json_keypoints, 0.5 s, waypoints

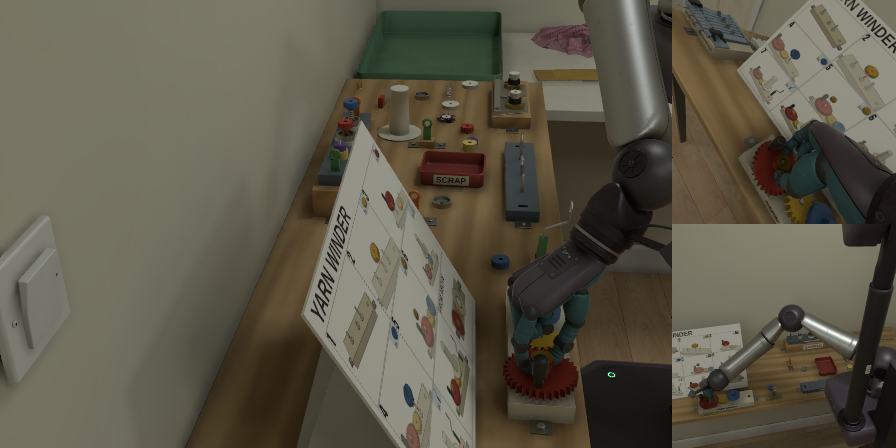R 317 622 50, 0 1 -100, 90 43 1, 9, tips 12 33 124, 15 68 125, 6 45 63, -10 43 56, -22 42 51. Base. Camera 407 1445 673, 15 -86 -48, -99 -15 -3
{"arm": {"points": [316.2, 621.1, 170.5, 303.7, 616.0, 50.4, 329.5, 628.4, 50.6], "thumb": [12.1, 32.8, 123.7], "index": [15.4, 67.5, 125.1], "middle": [6.5, 45.3, 62.6], "ring": [-9.8, 43.1, 56.0], "little": [-21.9, 42.2, 50.9]}, "base": [0.0, 0.0, 0.000]}

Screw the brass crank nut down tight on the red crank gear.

{"arm": {"points": [316.1, 620.6, 168.5, 307.1, 618.4, 48.4, 326.3, 624.0, 48.6], "thumb": [18.8, 44.8, 120.7], "index": [16.5, 55.4, 122.0], "middle": [6.5, 45.0, 62.8], "ring": [-9.9, 43.3, 56.0], "little": [-21.4, 41.8, 51.2]}}
